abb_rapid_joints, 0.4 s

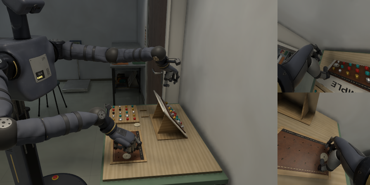R joints 65 44 -85 100 -141 53 -113, 585 -140 39, 1 16 -99, 99 10 3, 28, tips 16 17 107, 16 77 107, 6 44 74, -10 40 66, -21 39 60. L joints 82 13 -64 46 30 -98 80, 738 234 214, 0 1 -100, -53 -85 -1, 29, tips 16 -17 107, 16 -78 108, 6 -44 74, -10 -40 66, -21 -39 60. Torso joints 737. Base. Camera 782 -857 625, -19 90 -39, 98 21 1
T_ROB_R: MoveAbsJ [64.6,44.2,-84.6,100.2,-140.7,52.9,-113.5], vmax, fine, tool0;
T_ROB_R: g_MoveTo 28.0;
T_ROB_R: Set_thumb [16.0,17.2,106.7];
T_ROB_R: Set_index [16.0,76.8,107.5];
T_ROB_R: Set_middle [6.4,43.6,73.9];
T_ROB_R: Set_ring [-9.9,40.3,65.8];
T_ROB_R: Set_little [-21.4,38.9,59.6];
T_ROB_L: MoveAbsJ [82.4,13.4,-64.3,46.3,30.1,-97.5,80.3], vmax, fine, tool0;
T_ROB_L: g_MoveTo 29.0;
T_ROB_L: Set_thumb [16.2,-16.6,106.7];
T_ROB_L: Set_index [16.0,-77.5,107.7];
T_ROB_L: Set_middle [6.4,-43.8,73.8];
T_ROB_L: Set_ring [-10.1,-39.9,66.1];
T_ROB_L: Set_little [-21.5,-39.1,59.9];
Set_torso [736.7];
Set_base [0.0,0.0,0.0];

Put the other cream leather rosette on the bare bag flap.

T_ROB_R: MoveAbsJ [67.4,35.8,-87.2,97.1,-138.0,52.0,-117.7], vmax, fine, tool0;
T_ROB_R: g_MoveTo 28.5;
T_ROB_R: Set_thumb [16.0,16.2,106.5];
T_ROB_R: Set_index [16.0,77.1,107.9];
T_ROB_R: Set_middle [6.4,43.6,74.0];
T_ROB_R: Set_ring [-9.9,40.3,65.3];
T_ROB_R: Set_little [-20.8,39.5,59.8];
T_ROB_L: MoveAbsJ [82.5,13.4,-64.3,46.3,30.1,-97.5,80.3], vmax, fine, tool0;
T_ROB_L: g_MoveTo 28.8;
T_ROB_L: Set_thumb [16.1,-16.5,106.7];
T_ROB_L: Set_index [15.8,-77.0,107.8];
T_ROB_L: Set_ring [-10.2,-40.0,65.4];
T_ROB_L: Set_little [-21.2,-39.2,60.0];
